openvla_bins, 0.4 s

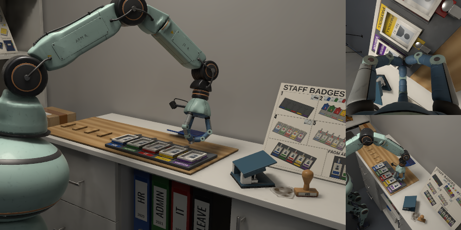R 66 91 1417, -19 98 -11, 60 20 78, 10, tips 0 -11 131, 13 6 133, -13 6 132. Base. Camera 477, 2 -97 -23

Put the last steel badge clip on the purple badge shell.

153 143 121 130 128 130 0 128 128 128 128 128 128 128 128 128 128 128 128
